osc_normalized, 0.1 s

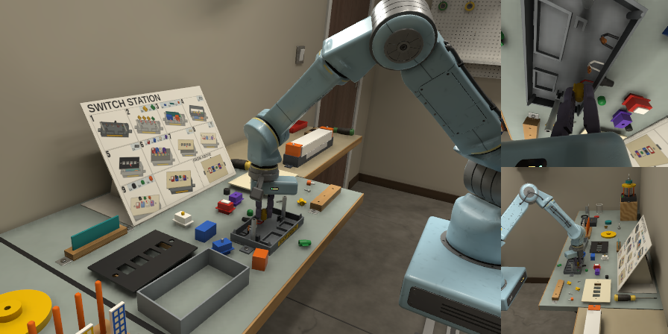R 512 215 37, 0 0 -100, 82 57 0, 13. Camera 125 903 437, 49 -80 -34, -84 -54 5

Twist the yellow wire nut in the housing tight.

[0.001, -0.007, 0.000, -0.001, -0.002, -0.344, 0.70]
